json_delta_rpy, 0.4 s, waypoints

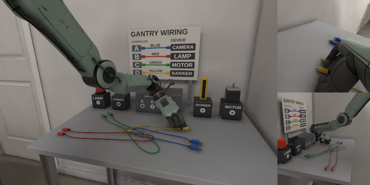R 564 -351 7, 20 -46 -86, -91 -41 1, 14, tips 22 33 128, 24 79 130, 8 53 89, -14 49 80. Base. Camera -196 -396 398, 90 31 -29, 32 -95 -3

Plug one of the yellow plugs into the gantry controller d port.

{"arm": {"position": {"x": 7.2, "y": 3.7, "z": -10.4}, "rotation": {"roll": 0.3, "pitch": -0.1, "yaw": 0.1}, "thumb": {"thumb_x": 0.0, "thumb_y": -0.1, "thumb_z": 0.0}, "index": {"index_x": -0.3, "index_y": 0.2, "index_z": 0.3}, "middle": {"middle_x": 0.0, "middle_y": 0.0, "middle_z": 0.1}, "ring": {"ring_x": 0.0, "ring_y": 0.1, "ring_z": 0.0}}}
